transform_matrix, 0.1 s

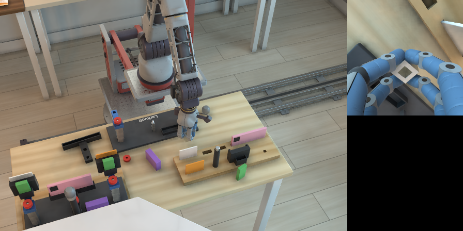R 731 -8 61, 0 0 -100, 77 -64 0, 0, tips 19 -6 146, 18 7 146, -18 8 146, -18 -8 146. Base. Camera 1684 -419 1311, -63 23 -74, 35 94 0
matrix: 0.642 0.767 -0.001 0.731 0.767 -0.642 0.000 -0.008 0.000 -0.001 -1.000 0.061; gripper: 0.000; thumb: 0.019 -0.006 0.146; index: 0.018 0.007 0.146; middle: -0.018 0.008 0.146; ring: -0.018 -0.008 0.146
base: 0.000 0.000 0.000

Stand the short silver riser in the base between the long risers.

matrix: 0.668 0.744 -0.001 0.698 0.744 -0.668 0.000 -0.044 0.000 -0.001 -1.000 0.094; thumb: 0.019 0.005 0.140; index: 0.018 -0.010 0.137; middle: -0.018 -0.010 0.136; ring: -0.018 0.011 0.137
